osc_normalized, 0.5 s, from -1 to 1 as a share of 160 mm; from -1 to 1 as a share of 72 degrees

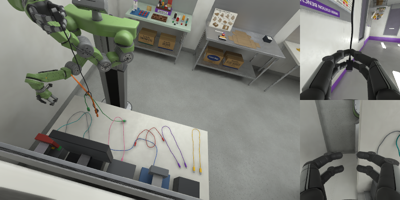R 453 -290 129, 5 0 -100, 1 100 0, 30, tips 18 -23 131, 18 23 130, -18 23 130, -18 -23 130. L 487 111 855, 43 90 4, -90 43 0, 0, tips 19 4 146, 18 -4 146, -18 -15 145, -18 14 146. Base. Camera 895 489 1124, -59 -2 -81, -22 96 14

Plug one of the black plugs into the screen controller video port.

[0.000, 0.000, 0.000, 0.000, 0.000, 0.000, 0.52, 0.000, 0.000, 0.000, 0.000, 0.000, 0.000, 0.000, 0.000, 0.000, 0.000, 0.000, 0.000, 0.000, 0.000, 0.000, 0.000, 0.000, 0.000, 1.00, 0.000, 0.000, 0.000, 0.000, 0.000, 0.000, 0.000, 0.000, 0.000, 0.000, 0.000, 0.000, 0.000, 0.000, 0.000]
